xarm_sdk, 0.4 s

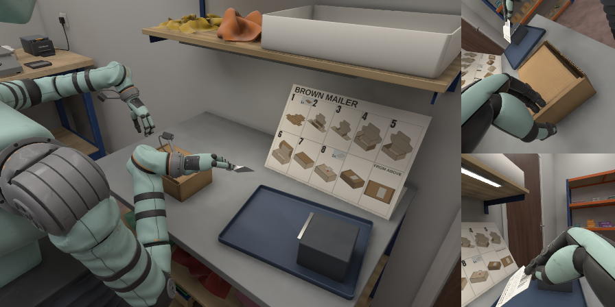R 448 -228 979, 84 -29 -46, -5 -89 46, 0, tips 9 39 102, 17 32 102, 4 45 105. L 489 178 927, 0 0 -100, -6 100 0, 26, tips 13 -20 105, 18 -59 106, 4 -59 105. Base. Camera -60 -647 1415, 66 53 -52, 62 -78 -1
right.set_servo_cartesian([447.8, -228.2, 979.3, 135.4, -49.6, 33.5])
right.set_gripper_position(0)
right.move_thumb(9.0, 39.3, 102.4)
right.move_index(16.8, 32.3, 101.5)
right.move_middle(3.8, 45.1, 105.2)
left.set_servo_cartesian([488.6, 178.4, 927.0, -179.9, 0.1, -176.4])
left.set_gripper_position(278)
left.move_thumb(12.6, -19.7, 104.9)
left.move_index(17.5, -58.5, 105.8)
left.move_middle(3.8, -58.9, 105.3)
base.move(0.0, 0.0, 0.0)

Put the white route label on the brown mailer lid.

right.set_servo_cartesian([450.0, -184.5, 956.5, 136.8, -62.4, 40.2])
right.set_gripper_position(3)
right.move_thumb(15.9, 52.6, 96.4)
right.move_index(16.8, 33.1, 101.4)
right.move_middle(4.0, 35.5, 100.2)
left.set_servo_cartesian([488.7, 178.2, 927.1, -179.9, 0.1, -176.4])
left.set_gripper_position(281)
left.move_thumb(12.6, -19.4, 105.0)
left.move_index(17.5, -58.8, 106.1)
left.move_middle(3.8, -59.0, 105.4)
base.move(0.0, -0.1, 0.0)
